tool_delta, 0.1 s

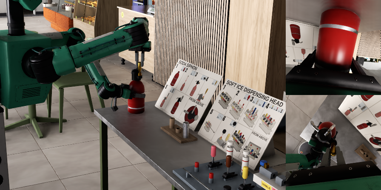R -10 546 2287, 0 100 0, 98 0 -21, 16. L -21 722 2335, 77 26 59, -61 0 79, 89. Base. Camera 1624, 0 30 95, 100 -1 0

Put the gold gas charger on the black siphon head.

R499500510500500500484 L500500500500500500491 B500500500
